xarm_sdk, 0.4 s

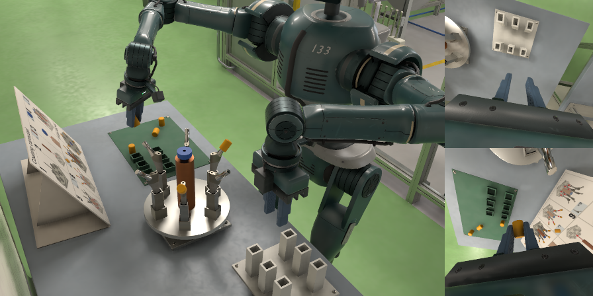R 480 -269 224, 8 -19 -98, 92 40 0, 20. L 471 299 292, 0 1 -100, 11 99 1, 31. Base. Camera 945 751 895, -50 -65 -57, -80 60 1
right.set_servo_cartesian([480.3, -269.0, 224.4, -179.8, 12.0, 113.5])
right.set_gripper_position(157)
left.set_servo_cartesian([470.5, 299.0, 292.3, 179.5, -0.2, 173.6])
left.set_gripper_position(236)
base.move(0.0, 0.0, 0.0)

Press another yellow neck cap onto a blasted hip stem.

right.set_servo_cartesian([500.2, -191.4, 278.3, -179.6, 2.3, 113.5])
right.set_gripper_position(3)
left.set_servo_cartesian([470.8, 299.0, 292.6, 179.5, -0.2, 173.6])
base.move(0.1, 0.0, 0.0)
